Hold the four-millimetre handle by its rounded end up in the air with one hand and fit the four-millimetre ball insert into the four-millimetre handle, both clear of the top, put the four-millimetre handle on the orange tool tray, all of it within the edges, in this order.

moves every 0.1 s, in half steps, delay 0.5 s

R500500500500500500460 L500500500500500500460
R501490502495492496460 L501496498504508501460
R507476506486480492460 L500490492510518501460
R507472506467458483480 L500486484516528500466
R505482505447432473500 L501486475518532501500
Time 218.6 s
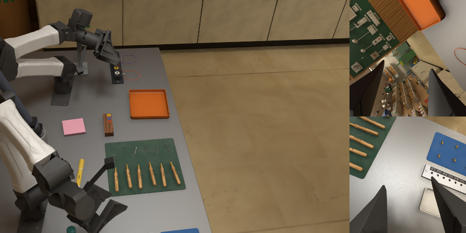C541 R486752443558576531566478428075 L469749604593536493481564574075

R501494502433414467500 L500488465518534501500
R500500500427406463500 L500490456518536501500
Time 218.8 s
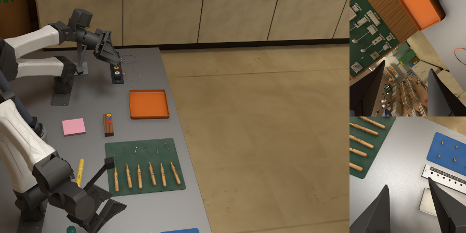C541 R486752443558576531567477429044 L469749604593536493481564575050

R499502498426406461500 L500492448518534501500
R499502498426404461500 L502494442520534503500
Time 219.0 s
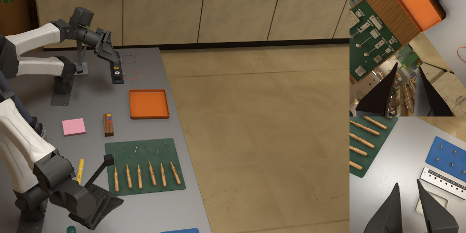C541 R487749444558575531573468440024 L470748603592537487487560579016

R501502498426404461500 L503498437520532503500
R502500499426404461500 L506500433520532502500
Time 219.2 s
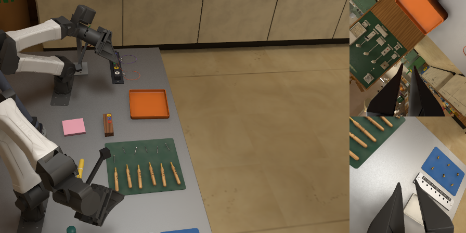C541 R487748444558575531582446479024 L470746599590538477498554584016

R502500499426406461500 L507502431520532502500
R503500497426406461500 L508504426518532501500
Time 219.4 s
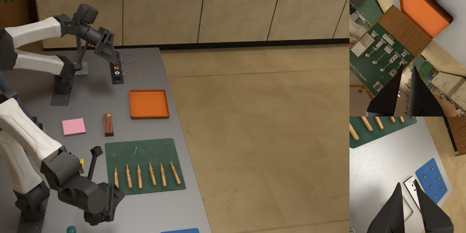C541 R487748444558575531575436517024 L470746594586540470508549587016

R503500497426406461500 L509508422518532501500
R503498497426404461500 L507512417519532499500
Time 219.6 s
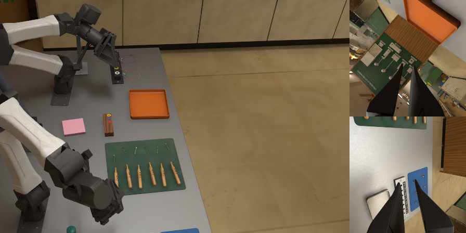C541 R487748444558575531561435545024 L470745589583542464515545588016

R510492503441416467500 L505514416519532499500
R517486513462436479500 L505516416518532501500
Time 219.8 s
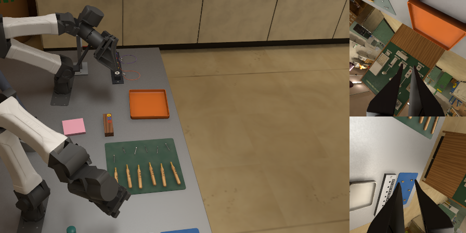C541 R487748444558575531534443574024 L471746583579545458524539589016

R523484521480452490500 L505516416518532501500
R527486528488458497500 L503518414519532499500
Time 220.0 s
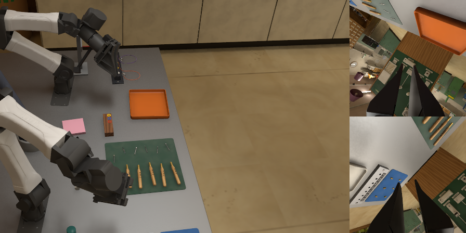C541 R487748444557576531503460592024 L471747576574549453534534588016

R532490534490460499500 L503518414519532499500
R541494540492458500500 L506516410519532499500
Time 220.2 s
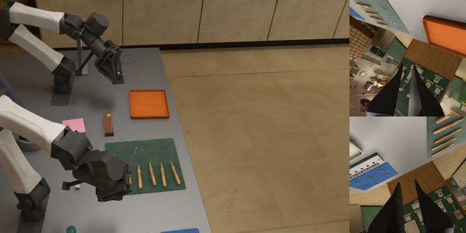C541 R487748445557576532472481594024 L471748568568552448543529585016

R546500544492458500500 L508514411519532499500
R549506549492458500500 L510516413519534499500
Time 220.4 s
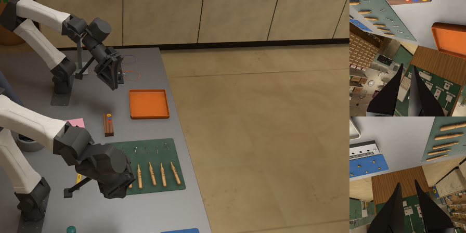C541 R489746446554576536456490589024 L471750560562555444552525582016

R552512552490458497500 L509520415519534499500
R554514552490458497500 L509522417519534499500
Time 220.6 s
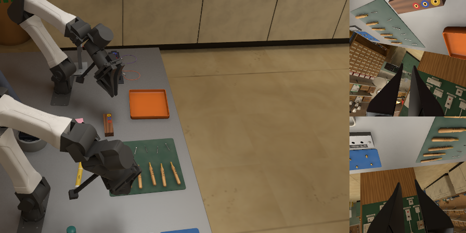C541 R493745450549577541442493581024 L471752550554560441562519576016

R556516553490460497500 L507524423519534499500
R558520552490460499500 L506528427518534501500
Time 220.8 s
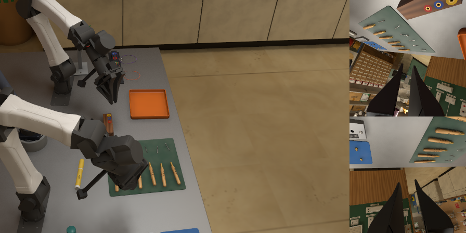C541 R498745454543578545432496573024 L472754542548564440569515571016

R558526552490460499500 L502532434518534501500
R554532551490458499500 L500532440518534501500
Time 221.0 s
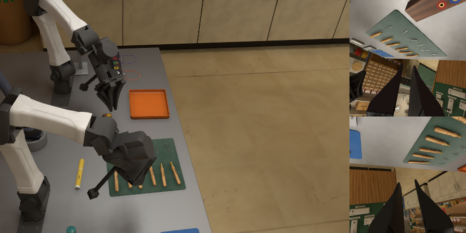C541 R501746458539579548425497566024 L472755536542567439575512565016

R551534548490458499500 L498532449520534502500
R550536545490460499500 L497532458520534503500
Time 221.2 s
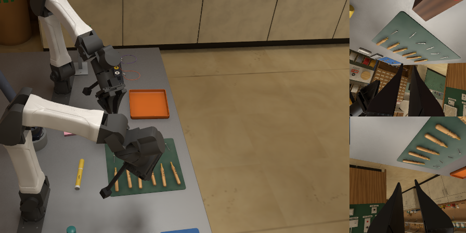C541 R506747463533580550417500555024 L473757529536570439582508557016

R548538543490460499500 L497532466518532503500
R547540540490460497500 L497528474516530502500
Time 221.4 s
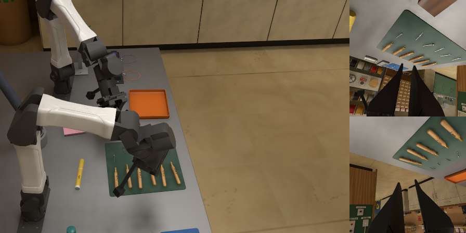C541 R513750469525582552409502541024 L474760521528575440588505546016

R542542535490458497500 L497524482514526502500
R538542534490458497500 L497520489514524502500
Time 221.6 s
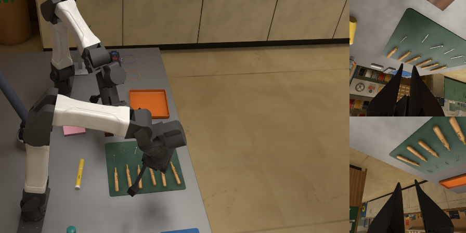C541 R518753473518583552404503528024 L474763516521578442593502537016

R529544529490460499500 L497516495510518501500
R523544523490462499500 L499512498508514500500
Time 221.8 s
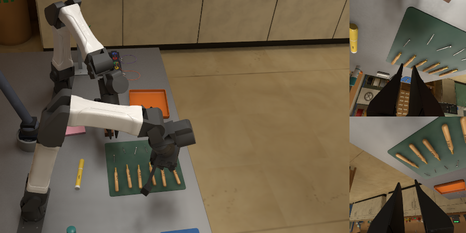C541 R521755476513584552402504519024 L474765514516581444595501530016

R513540514492466500500 L498508499
R508532508492470498500
